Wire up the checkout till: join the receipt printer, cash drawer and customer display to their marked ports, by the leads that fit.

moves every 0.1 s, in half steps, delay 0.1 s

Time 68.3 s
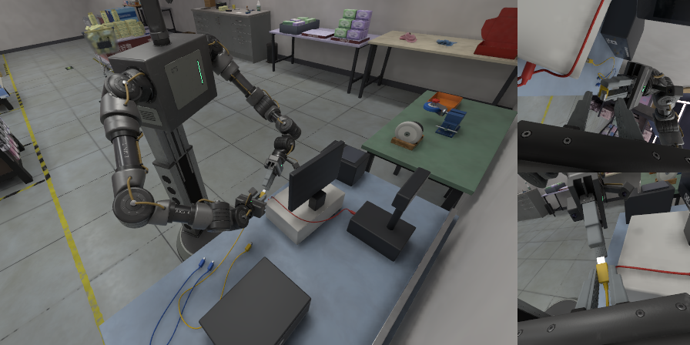C542 R491684413542538583589501455016e405625352 L496679422458542419482409462036e499644535

R503502506495514511500 L518496512508488497500
R506504515492522515500 L525502505511482494500
R510504525490528518500 L539504503511478494500
R511504537491530519500 L549506507511478494500
R516502544491530519500 L560506510513480494464
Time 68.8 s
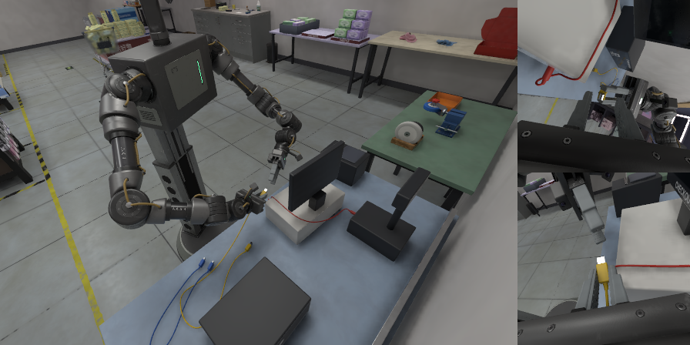C542 R493685417550549572579508439016e401627352 L503678425471550418485413452036e499645539

R515504548489530520500 L566506509513482494500
R515506550489530520500 L568506509511482494500
R517506548490532518500 L564506509509484495500
R519508546492532515500 L560504510509484495500
R521508546492534515500 L556504508509486495500
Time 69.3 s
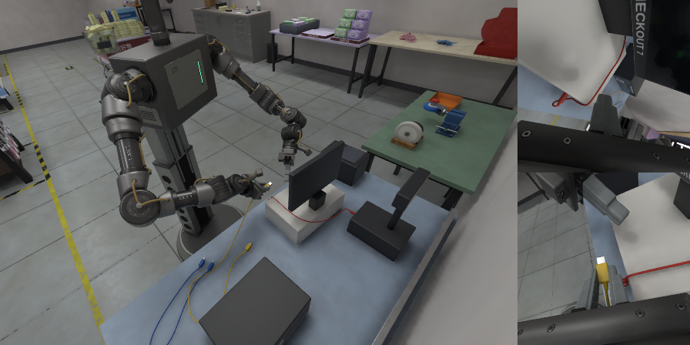C542 R497686430558563552557514419016e407633358 L520680428487559420489419442000e504640539

R524510541492536513500 L550504509510488497500
R527512537491538511500 L544504508510490497500
R527514533493538507500 L537504507508490497500
R526516529495538505500 L531504506508492497500
R526516525495538505500 L527502506508494497500
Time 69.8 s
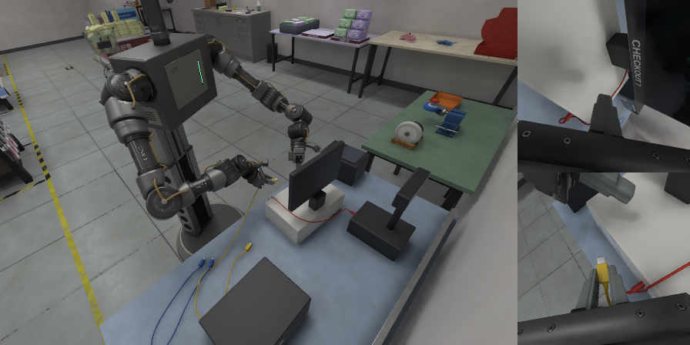C542 R504689440564572527526513404016e417642371 L532681430497566425493425435000e507636537

R527516522494538503500 L521502507506494497500
R529518520494540503500 L517504508506494497500
R525518517494540501500 L515506506506496499500
R522518513494538501500 L515506504506496499500
R519520509496538501500 L513510504506496497500
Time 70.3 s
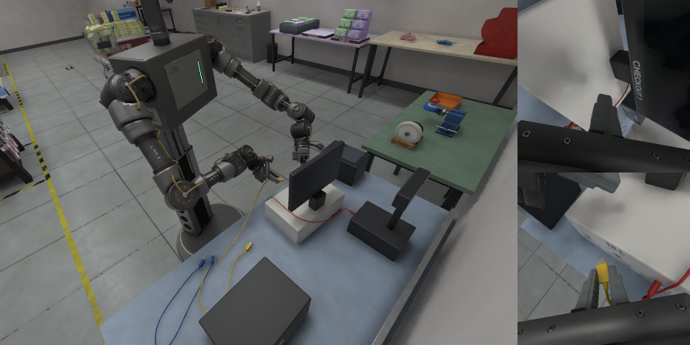C542 R511694445567574501491509401016e426648386 L537682432501570428495428430000e508634536

R517522508496538501500 L510512503506496497500
R513524506494538501500 L508512503506496499500
R511522505494538501500 L509512505504496499500
R506524503496540501500 L507516505504496499500
R504526501496540501500 L505518503506496499500
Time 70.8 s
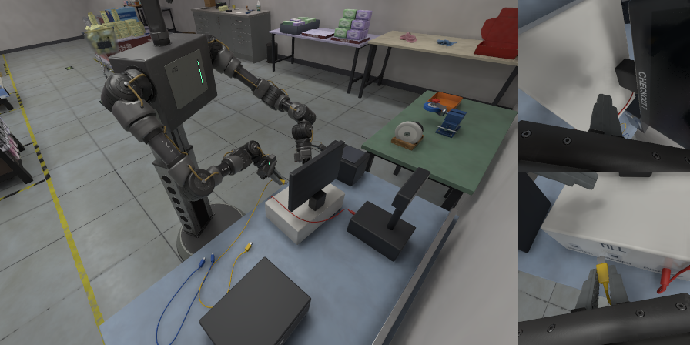C542 R514700447562574475458505409016e437647399 L540685433505573432497432427000e508634535

R502528500494538501500 L504518501506496497500
R500526500494538503500 L504520501504496497500
R498524498496534503500 L502520502504498499500
R498522498498530500500 L500516502504498499500
R497518496498524500500 L500512500
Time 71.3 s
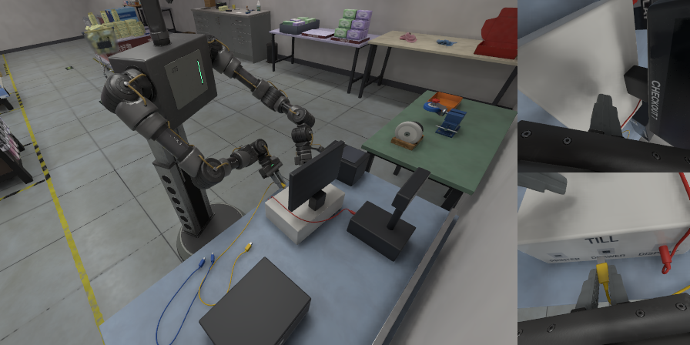C542 R515707446549574453430501428016e442648414 L541690433507576435498435424000e507634533

R498514498498518500500 L498512500502498500500
R498508498498510500500 L500506500
hold
hold
hold
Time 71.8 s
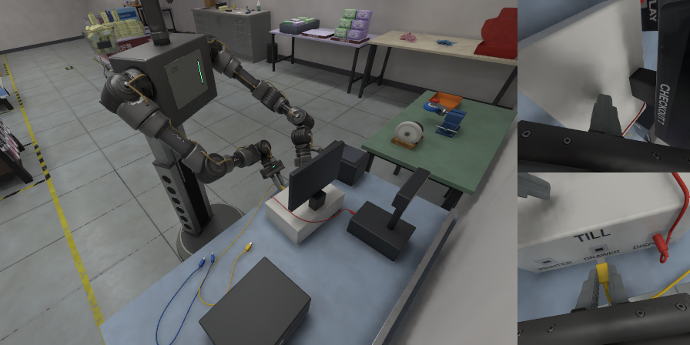C542 R514709446544573447423500437016e443649418 L541692433508576436499436423000e507635533

hold
L500500500
L500506500
L500510500
L498508500
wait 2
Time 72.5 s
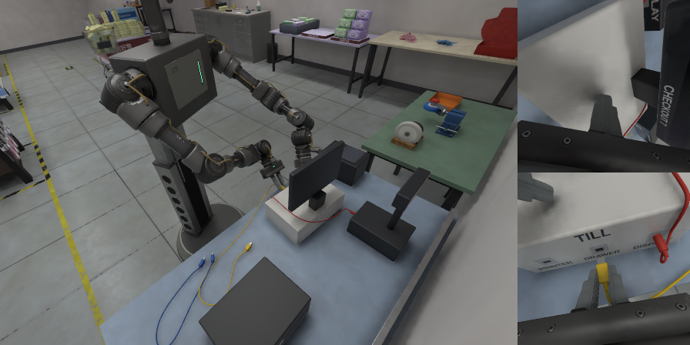C542 R514709446544573447423500437016e443649418 L541694433508576436499436423000e506635533

hold
R502500500 L500502500
R504500497 L500506500
R505500493 L500510500
R505500491 L500510500
R505500491 L500510500
R507500491 L500514500
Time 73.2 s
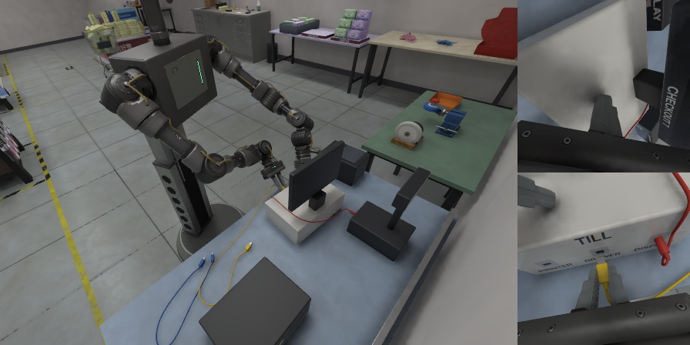C542 R515709445544573447423500436016e443648417 L541695433508576436499435424000e506636533

R509500491 L500518500502500500500
R509502491 L500522500
R509502491
R511502490
R511502490500500502500
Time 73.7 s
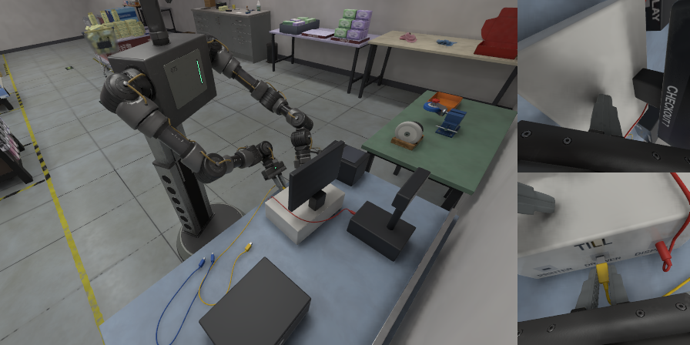C542 R517709443544573447423500436016e443648417 L541695433509575435498435424000e506636533

R511502488
R512502486
R516502482
R517502479
R521502477
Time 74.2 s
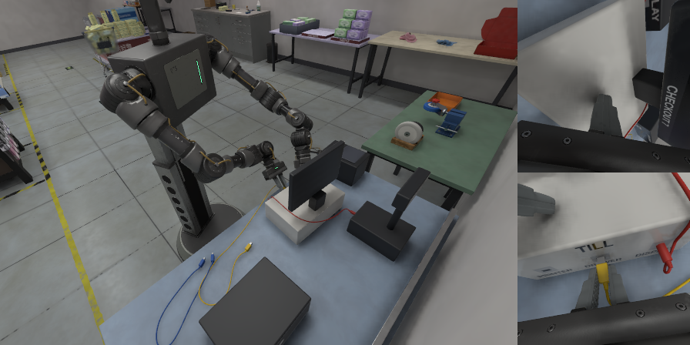C542 R517709443542574448423499436016e442649417 L541695433509575435498435424000e506636532

R522502473
R526502470
R528504466
R505506495500500500500
R505504495498500498500
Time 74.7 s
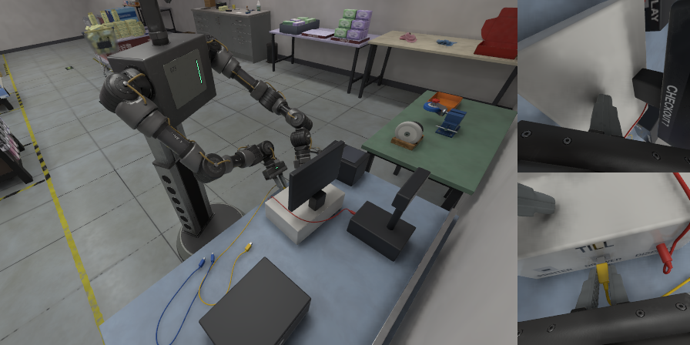C542 R517709443542575449423499436016e442649417 L541694433509575435498434425000e506636532

R505504495497500496500
hold
hold
hold
R507502493
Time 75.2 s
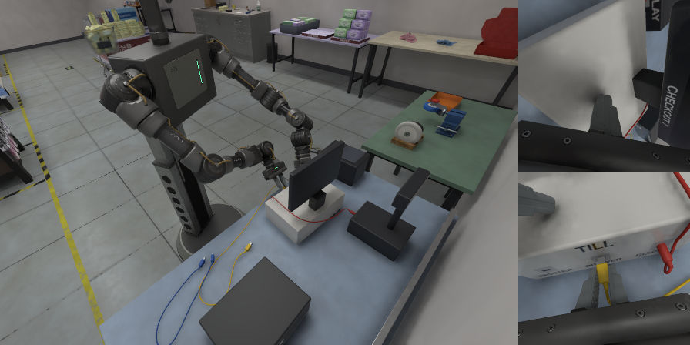C542 R517709443543574448423500436016e442649417 L541695433509575435499435424000e506636533

R507502491498502498500
hold
R507502493
hold
hold
R507500493
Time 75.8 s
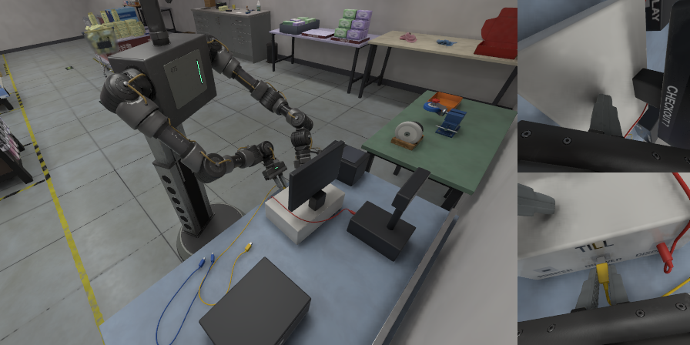C542 R517709443543574447423500437016e443648417 L541695433509575435498435424000e506636533

R507498493
R505498491
hold
R503504490
R503506490
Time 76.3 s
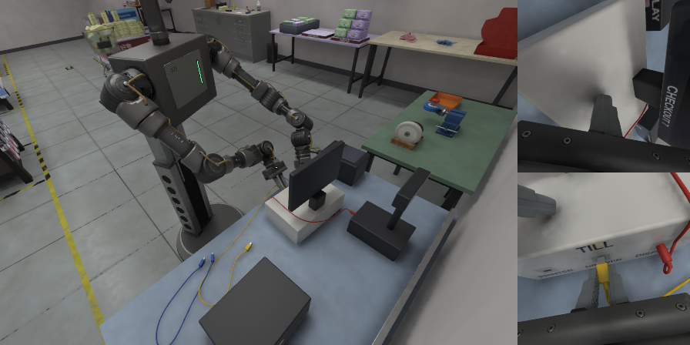C542 R517709443543574448423500436016e443648416 L541695433509575435499435424000e506636533

R505508491
R505508491
R507508491
R509508493
hold
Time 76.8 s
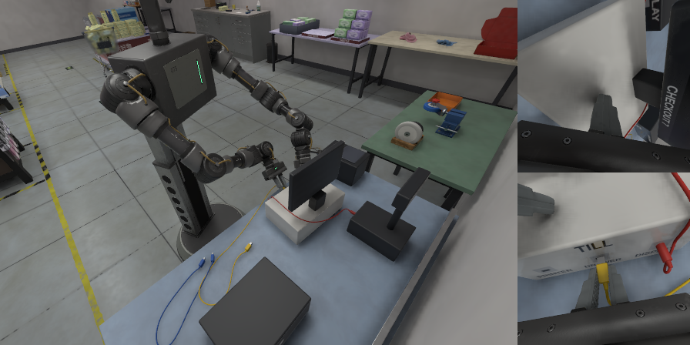C542 R517709443543573447423500437016e443648417 L541695433509575435498435424000e506636532

R509504495
R509502495
R509500495
R509498495
R509498495
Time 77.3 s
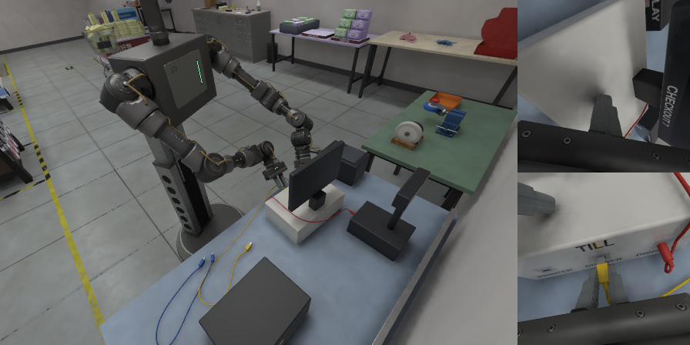C542 R517709443543574447423500437016e443648418 L541695433509575435498435424000e506636533

R507498493
R505498491
R505498491
R503500490
R502500488
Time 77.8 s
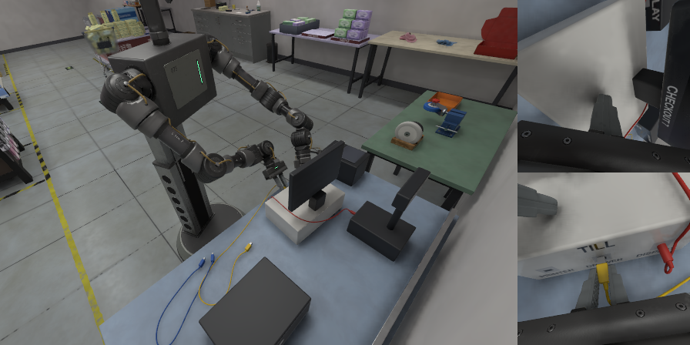C542 R517709443543574448423500436016e443648417 L541695433509575435499435424000e506636533

R500502488
R500502486
R498504486
R500506486
R502508488
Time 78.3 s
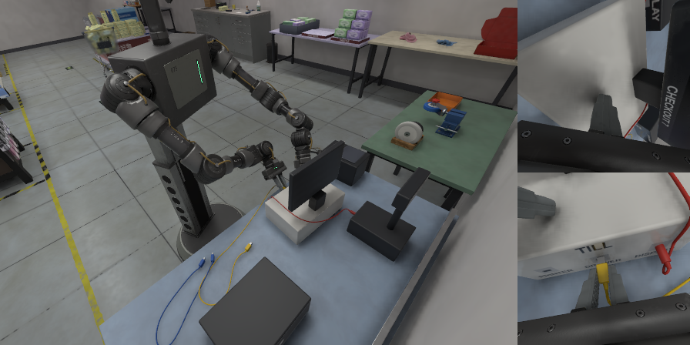C542 R516709442544573448423500436016e442648415 L541695433509575435499435424000e506636532

R505510489
R507510491
R507510493
R509508495
R509508495
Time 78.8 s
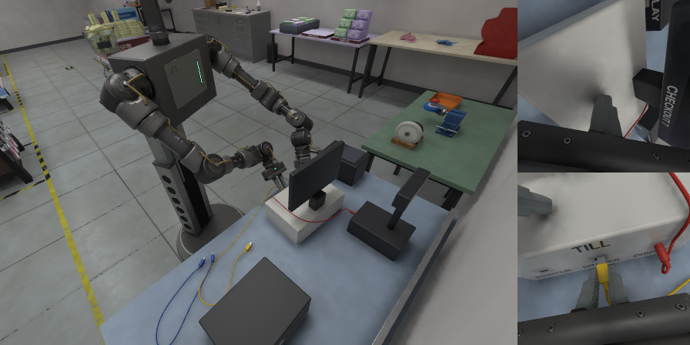C542 R516710442543573447423500437016e442648417 L541695433509575435498435424000e506636532

R512506496
hold
R509504495
R510502497
hold
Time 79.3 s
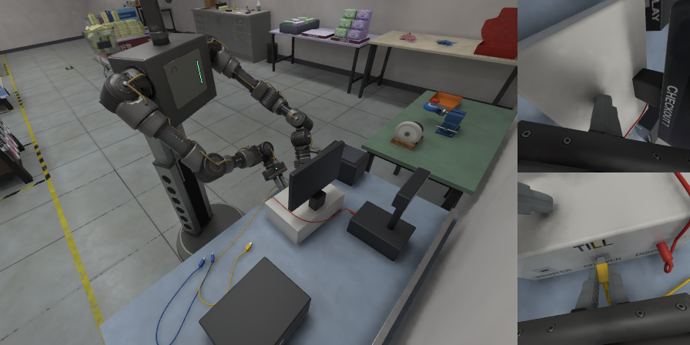C542 R517710443543573447423500437016e443648418 L541695433509575435498435424000e506636533

R505500495
R503500495
R503502494500500500500
R505502493
R507502493502500502500
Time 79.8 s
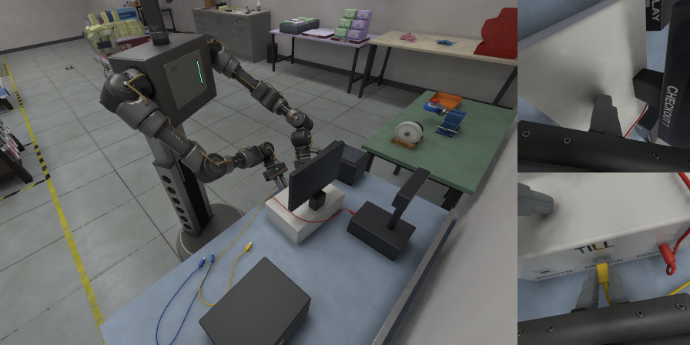C542 R518710442543574448423500437016e443648417 L541695433509575435499435424000e506636533

R509502491
R509502491
R509502489500500502500
R509502489
R510504486500500500500
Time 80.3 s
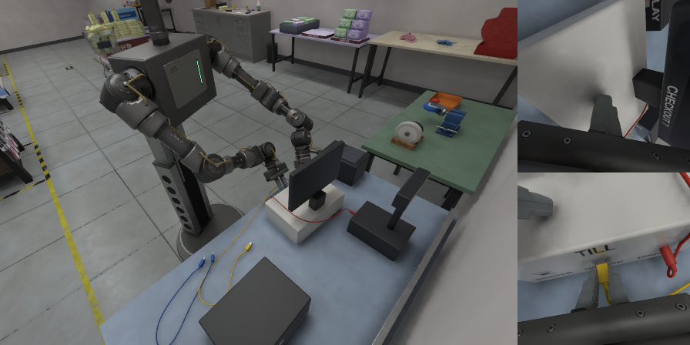C542 R518710442542575449423500436016e442649417 L541695433509575435498435424000e506636532

R512504486500500500500
R512504484502502502500
hold
R510504482500502502500
R512506482500502502500
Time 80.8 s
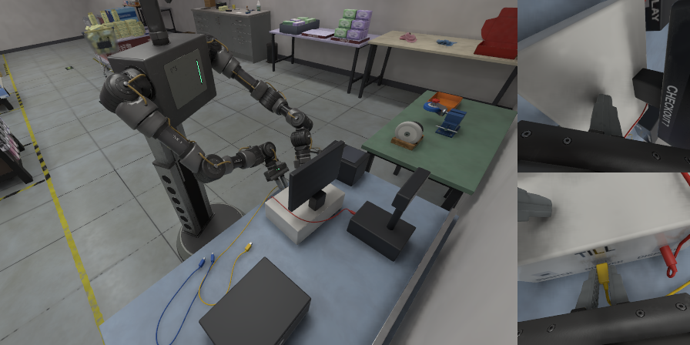C542 R518710442541577450422500437016e442649417 L541695433509575435498435424000e506636532

R512506482502502502500
hold
R503504495500500500500
hold
hold
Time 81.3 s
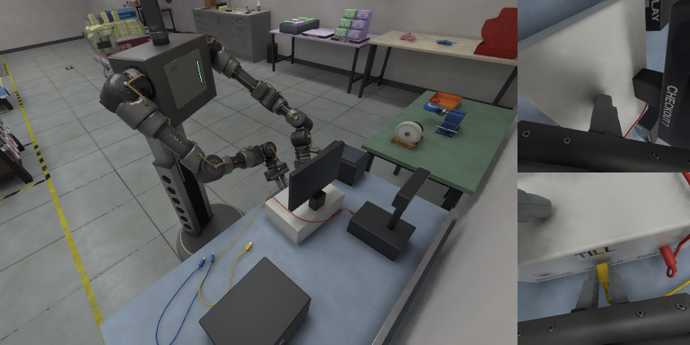C542 R518710442540577451422500437016e442649417 L541695433509575435499435424000e506636533

hold
R505504495
hold
R509500491
R512496486
R516492482
R519490479
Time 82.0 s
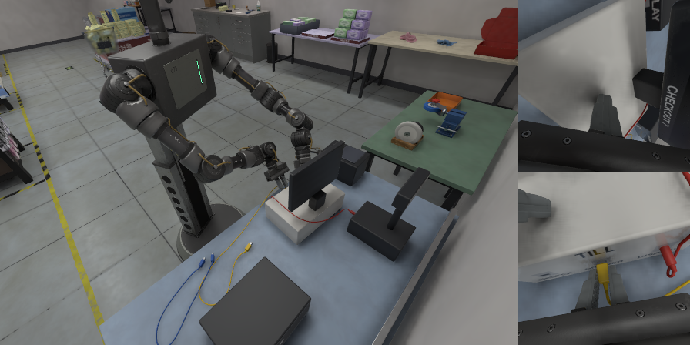C542 R518710442540578451422500437016e441650417 L541695433509575435498435424000e506636532

R521490479
R523492479
R523496479
R523502479
R521508477
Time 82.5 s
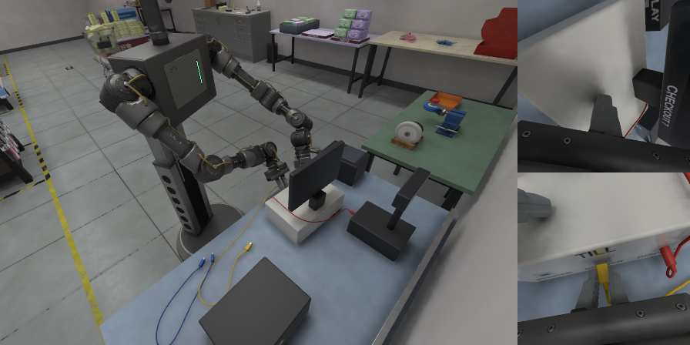C542 R519710442539579452422500437016e441650417 L541695433509575435498435424000e506636532

R521512477
R521516475
R519518477
R515516480
R515514478
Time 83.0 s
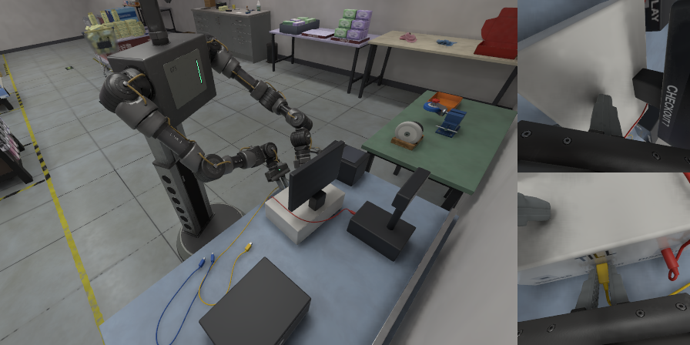C542 R519710441540577450422500437016e442649417 L541695433509575435498435424000e506636532

R516510473
R518506473
R521504475
R523502475
hold
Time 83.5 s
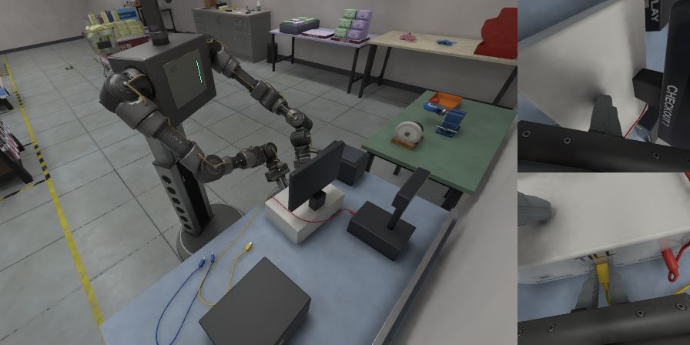C542 R519710441540578452423500436016e441649417 L541695433509575435498435424000e506636532

hold
R502504500
R500502502
hold
R500502502
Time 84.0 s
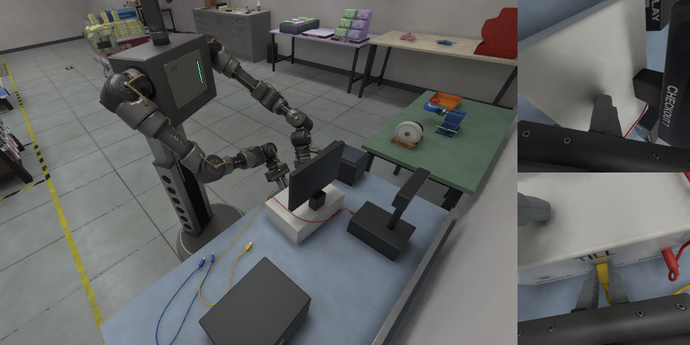C542 R519710441540577451422500437016e442649417 L541695433508576435499435424000e506636533

hold
hold
R504502497
hold
hold
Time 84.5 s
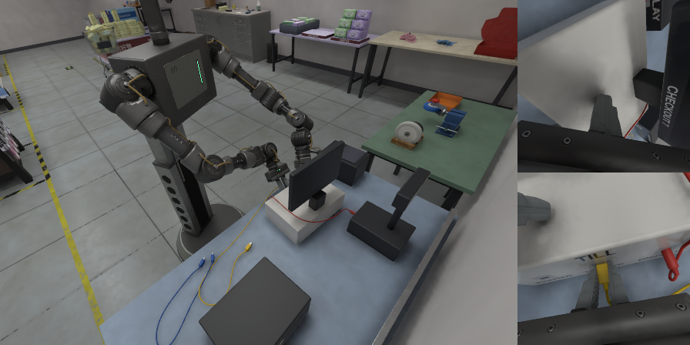C542 R519710441540577451422500437016e442649417 L541695433508576435499435424000e506636533

hold
R502502500500500500520
hold
hold
hold
R504504497
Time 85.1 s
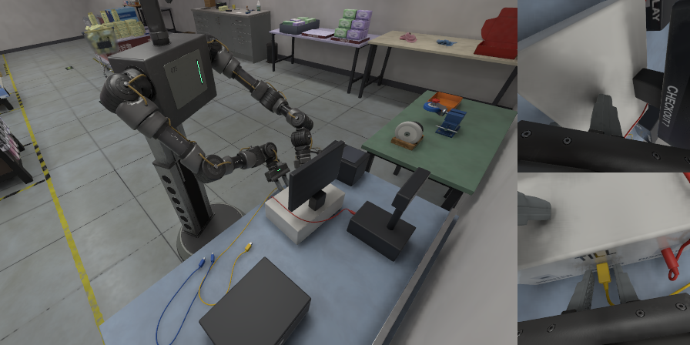C542 R519710441540577451422500437036e442649417 L541695433508576435499435424000e506636533

hold
R502498500500496500500 L500520500
R497488506500488500500 L499512504502498502500
R493476511498480498500 L497504508501496504500
R492466513495472495500 L496492513499496506500
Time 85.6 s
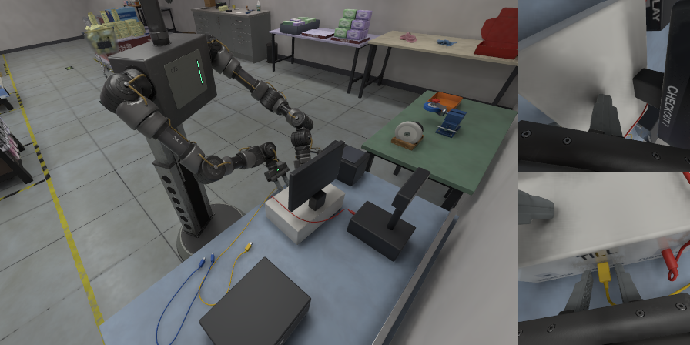C542 R519709442543577453426500433036e441649413 L541695434508575435500435424000e506636534

R488460512495466495500 L494480515497496508500
R485460508495464495500 L496470513495496509500
R486458502495464495500 L493470511495496509500
R485462494495464495500 L495470509495496509500
R484462486497464494500 L495470507495494509536
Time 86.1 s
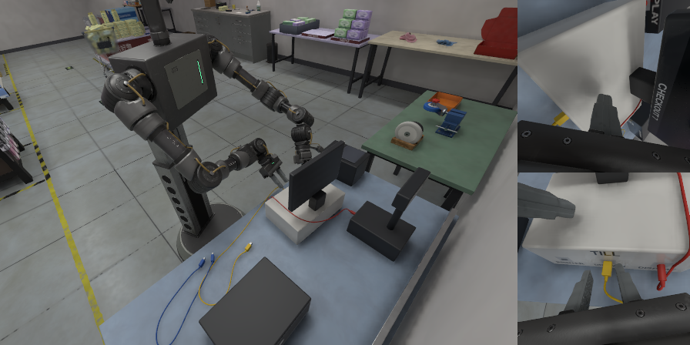C542 R516698444560572466450500414036e439645397 L540689437505574433508432427000e507636539

R479464479497464494500 L493468509495494509500
R476462473495464495500 L491468507495496511500
R474464461495464495500 L491468505495496511500
R472466445495466495500e466446404 L490466503493494511500
R470470427495466495500e457434397 L488466504493494511500
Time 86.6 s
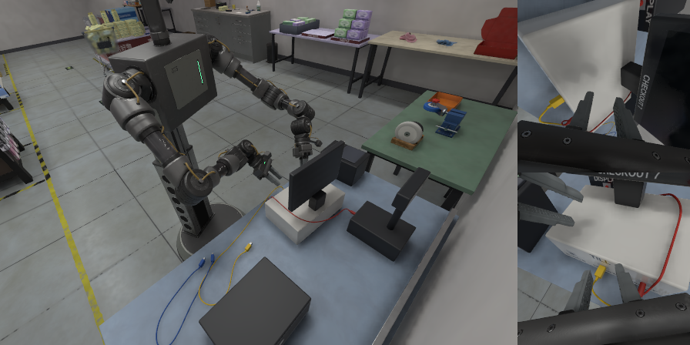C542 R510688436572568485481498402036e434633375 L538680439502571430517430430036e507636542

R466474418497466496500e447426396 L486466502493494511500
R463478410497466496500 L484466500493494511500
R461486409497468496500 L484468498493494511500
R461492409496470499500 L481470497493494511500
R460500413496470501500 L481474493493494511500
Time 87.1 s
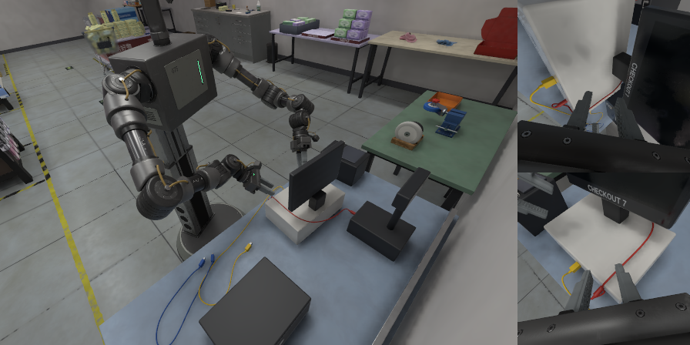C542 R500682414576565505510495401036e416616350 L534671439500567426528429436036e507637544

R458508415496470503500 L481476491495494511500
R456516419497470505500 L480476489495494511500
R455526422497470506500 L478476485493494511500
R451536424497470508500 L475480483493494511500
R449546426497470510500e470472486 L471482478493494511500
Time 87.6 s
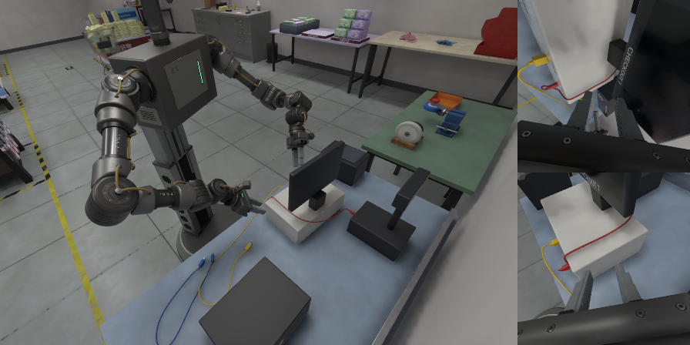C542 R489686393570568522537493407036e398605341 L529665436498563422539429442036e505639543

R448554431496470515500e482478490 L468482474493494511500
R453556440494468515500e497488496 L468484472494494513500
R459556451494468517500 L470486472494494513500
R468550462494466517500 L470488472493492511500
R476544473496468515500 L472490474493492509500
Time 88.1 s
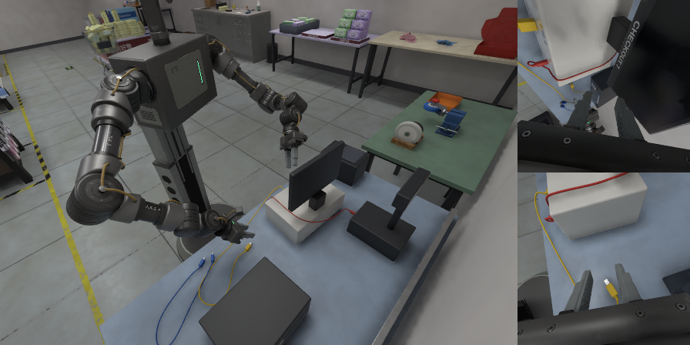C542 R477700377552577537562495422036e398602340 L520661429496558419550430448036e502642539

R484536486496474513500 L477492479495494509500
R487530494495478511500 L479492483497496508500
R496520499497482508500 L484494488497498506500
R498514500497486506500 L489498491499498504500
hold
